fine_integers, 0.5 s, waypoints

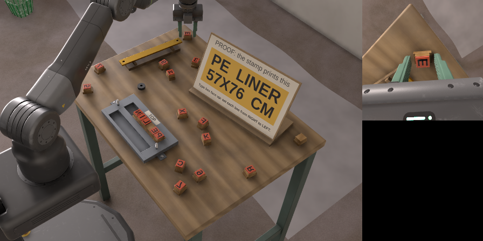R 776 251 25, -1 0 -100, 81 -59 -1, 44. Base. Camera -72 -870 1114, 39 53 -75, 81 -59 0
77631,25131,2532,-27935,-14277,106,4385,0,0,0

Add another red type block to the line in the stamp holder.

77672,25077,2493,-27938,-14279,129,1285,-1,6,4
